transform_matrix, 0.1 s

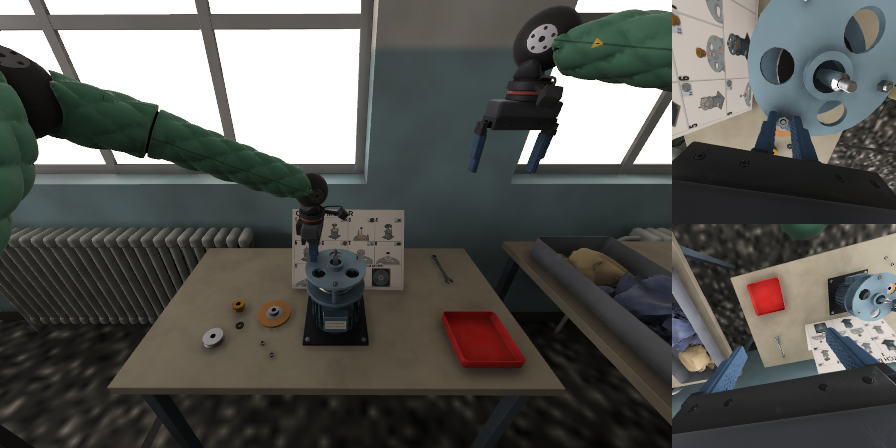R 663 -345 541, 0 0 -100, 0 100 0, 110. L 758 63 239, 0 1 -100, -100 7 0, 20. Base. Head 0 30. Camera 154 -3 704, 86 0 -51, 0 -100 0
right matrix: -1.000 0.000 -0.002 0.663 0.000 1.000 0.001 -0.345 0.002 0.001 -1.000 0.541; gripper: 0.110
left matrix: -0.070 -0.998 0.000 0.758 -0.998 0.070 0.006 0.063 -0.006 0.000 -1.000 0.239; gripper: 0.020
base: 0.000 0.000 0.000
head: 0.001 0.525

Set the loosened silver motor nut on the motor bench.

right matrix: -1.000 0.000 -0.002 0.663 0.000 1.000 -0.001 -0.345 0.002 -0.001 -1.000 0.541
left matrix: -0.174 -0.985 -0.001 0.758 -0.985 0.174 -0.001 0.063 0.001 0.000 -1.000 0.240; gripper: 0.027
head: -0.002 0.526
